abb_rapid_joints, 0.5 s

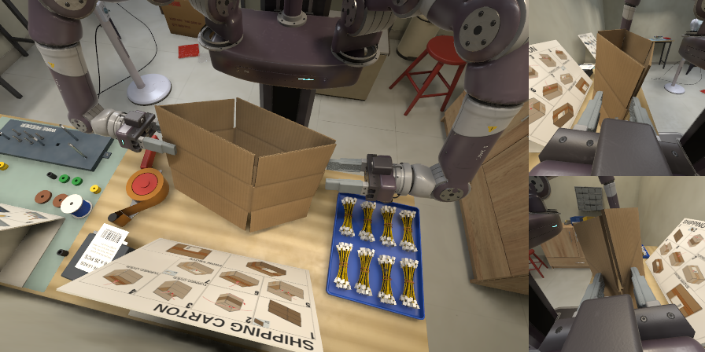R joints 38 60 8 95 -126 -92 2, 395 -220 203, 4 99 -14, 98 -1 20, 49. L joints 28 52 20 89 -120 -89 5, 422 161 207, 0 -99 -17, -98 3 -21, 50. Torso joints 733. Base. Camera 709 68 680, -47 -10 -88, -19 98 -1
T_ROB_R: MoveAbsJ [37.7,59.6,8.4,94.6,-126.3,-92.0,2.1], vmax, fine, tool0;
T_ROB_R: g_MoveTo 49.4;
T_ROB_L: MoveAbsJ [28.0,51.9,20.3,88.6,-119.5,-89.4,4.7], vmax, fine, tool0;
T_ROB_L: g_MoveTo 49.8;
Set_torso [733.2];
Set_base [0.0,0.0,0.0];

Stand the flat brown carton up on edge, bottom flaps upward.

T_ROB_R: MoveAbsJ [37.0,64.2,7.7,90.4,-128.3,-90.0,15.1], vmax, fine, tool0;
T_ROB_R: g_MoveTo 49.1;
T_ROB_L: MoveAbsJ [28.3,57.9,18.8,83.9,-121.8,-87.6,16.4], vmax, fine, tool0;
T_ROB_L: g_MoveTo 50.0;
Set_torso [732.0];
Set_base [-0.1,0.0,0.0];
